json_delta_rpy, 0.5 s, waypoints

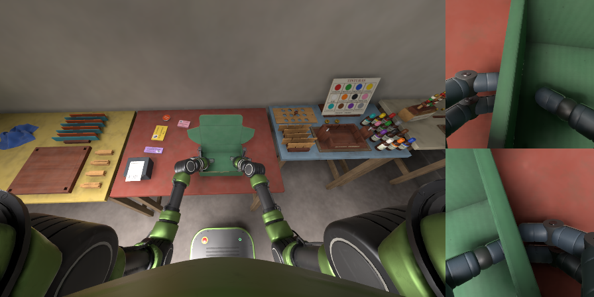R 556 -125 16, 60 -17 -78, -26 -97 1, 3, tips 0 -12 127, 12 6 129, -12 11 129. L 551 113 27, 60 9 -80, 5 -100 -8, 27, tips 0 23 130, 12 -22 131, -12 -22 130. Base. Camera 100 -1 881, 52 -1 -85, -2 -100 0

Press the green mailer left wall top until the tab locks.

{"right": {"position": {"x": 0.2, "y": -0.6, "z": -3.0}, "rotation": {"roll": 0.1, "pitch": -0.1, "yaw": 0.0}, "grip": 0.00, "thumb": {"thumb_x": 0.0, "thumb_y": 14.3, "thumb_z": -9.0}, "index": {"index_x": 0.0, "index_y": -12.0, "index_z": -7.7}, "middle": {"middle_x": 0.0, "middle_y": -14.7, "middle_z": -8.6}}, "left": {"position": {"x": -2.6, "y": 8.1, "z": -5.1}, "rotation": {"roll": -1.6, "pitch": 4.3, "yaw": -1.1}, "grip": 0.13, "thumb": {"thumb_x": 0.0, "thumb_y": -6.3, "thumb_z": -0.1}, "index": {"index_x": 0.0, "index_y": 6.0, "index_z": 0.2}, "middle": {"middle_x": 0.0, "middle_y": 5.5, "middle_z": 0.2}}, "base": {"forward": 0.3, "left": 0.2, "turn_left": 0.1}}
